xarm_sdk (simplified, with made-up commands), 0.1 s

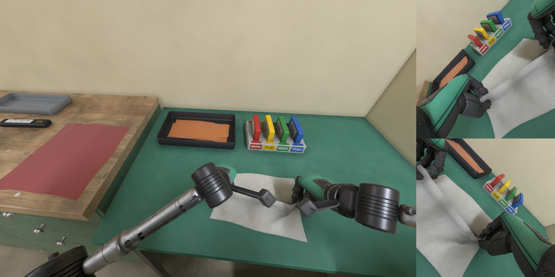R 386 -225 879, 2 -1 -100, 99 17 2, 0, tips 16 37 125, 22 52 126, 3 51 126, -12 47 122, -27 49 109. L 391 -13 887, 1 1 -100, -98 20 0, 1, tips 16 -43 122, 21 -58 125, 4 -58 124, -13 -55 121, -28 -56 110. Base. Head 6 38. Camera 121 8 1350, 73 8 -67, 10 -100 -1
right.set_servo_cartesian([386.1, -224.9, 878.5, 178.7, 0.5, 99.7])
right.set_gripper_position(0)
right.move_thumb(15.7, 36.9, 125.0)
right.move_index(22.2, 51.9, 126.0)
right.move_middle(3.4, 51.5, 126.1)
right.move_ring(-12.5, 47.0, 121.7)
right.move_little(-27.3, 49.2, 109.4)
left.set_servo_cartesian([391.4, -12.8, 886.7, -179.8, 0.7, -101.7])
left.set_gripper_position(5)
left.move_thumb(15.8, -42.7, 122.1)
left.move_index(20.6, -58.0, 125.2)
left.move_middle(4.2, -58.5, 124.4)
left.move_ring(-12.5, -54.6, 121.5)
left.move_little(-28.0, -56.4, 109.5)
base.move(0.0, 0.0, 0.0)
head.move(5.7, 37.9)

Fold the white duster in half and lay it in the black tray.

right.set_servo_cartesian([388.2, -224.8, 886.2, 178.6, 0.5, 99.7])
right.move_thumb(17.4, 57.3, 117.3)
right.move_index(20.2, 39.8, 121.0)
right.move_middle(4.5, 46.3, 123.6)
right.move_ring(-12.6, 47.3, 121.9)
right.move_little(-27.9, 49.5, 109.3)
left.set_servo_cartesian([391.4, -12.8, 886.6, -179.8, 0.6, -101.7])
left.set_gripper_position(0)
left.move_thumb(16.9, -53.0, 117.9)
left.move_index(20.4, -50.2, 122.5)
left.move_middle(3.8, -56.4, 123.2)
left.move_ring(-12.5, -54.5, 121.5)
left.move_little(-27.9, -56.4, 109.5)
head.move(5.6, 37.7)
